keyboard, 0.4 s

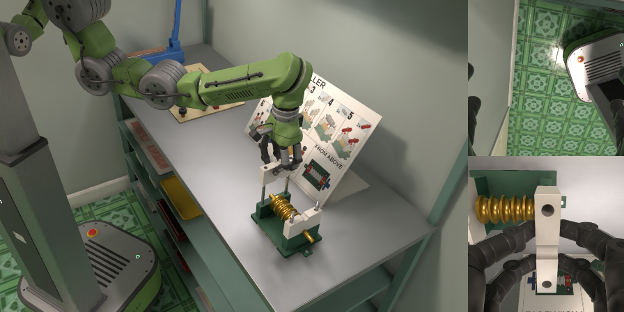R 121 630 734, 0 100 1, -53 -1 85, 13, tips 19 -13 146, 18 16 145, -18 15 146, -18 -14 146. L -585 626 1410, 0 100 0, 63 0 -78, 126, tips 18 74 147, 18 -74 147, -18 -74 147, -18 74 147. Base. Camera 809, 1 63 77, 100 -2 0

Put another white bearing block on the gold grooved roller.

R> f17 x13 index 1 0 -1 middle 1 0 1
